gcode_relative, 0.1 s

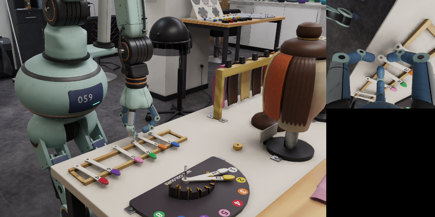R 351 -37 22, -1 0 -100, 100 -1 -1, 29, tips 0 -22 132, 20 11 132, -20 11 133. Base. Camera 995 -644 448, -62 70 -36, 75 67 1

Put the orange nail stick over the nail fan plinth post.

G91 G1 X0.1 Y0.0 Z-3.8 A0.0 B0.0 C0.0 S28.4
